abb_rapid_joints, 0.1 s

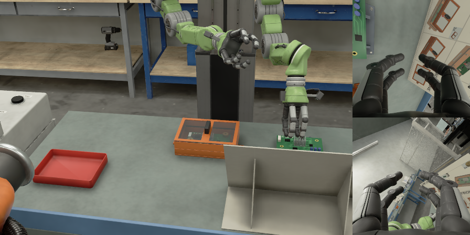R joints -34 -40 96 48 2 -6 146, 585 138 422, 82 55 14, 41 -41 -81, 34, tips 18 -25 146, 18 25 147, -18 25 147, -18 -25 147. L joints 13 -15 59 68 35 -100 -148, 589 298 150, 49 3 -87, 84 23 49, 28, tips 18 22 147, 18 -22 147, -18 -22 147, -18 22 147. Torso joints 809. Base. Camera 1821 212 917, -84 -20 -50, -21 98 -5
T_ROB_R: MoveAbsJ [-33.7,-40.2,95.7,48.1,1.8,-6.1,146.3], vmax, fine, tool0;
T_ROB_R: g_MoveTo 33.9;
T_ROB_R: Set_thumb [18.4,-24.8,146.4];
T_ROB_R: Set_index [18.4,25.1,146.5];
T_ROB_R: Set_middle [-18.4,25.1,146.5];
T_ROB_R: Set_ring [-18.4,-25.1,146.5];
T_ROB_L: MoveAbsJ [13.4,-15.4,59.5,68.3,35.4,-99.9,-148.3], vmax, fine, tool0;
T_ROB_L: g_MoveTo 28.5;
T_ROB_L: Set_thumb [18.4,22.3,146.9];
T_ROB_L: Set_index [18.4,-22.2,146.7];
T_ROB_L: Set_middle [-18.4,-22.5,146.8];
T_ROB_L: Set_ring [-18.4,22.4,146.7];
Set_torso [808.9];
Set_base [0.0,0.0,0.0];

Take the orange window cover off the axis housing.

T_ROB_R: MoveAbsJ [-33.9,-40.6,96.6,47.6,6.4,-27.7,149.4], vmax, fine, tool0;
T_ROB_R: g_MoveTo 34.0;
T_ROB_R: Set_index [18.4,25.3,146.6];
T_ROB_R: Set_middle [-18.4,25.3,146.6];
T_ROB_R: Set_ring [-18.4,-25.3,146.6];
T_ROB_L: MoveAbsJ [13.3,-15.5,61.5,65.6,35.8,-109.1,-147.9], vmax, fine, tool0;
T_ROB_L: g_MoveTo 28.2;
T_ROB_L: Set_index [18.4,-21.4,146.6];
T_ROB_L: Set_ring [-18.4,22.5,146.8];
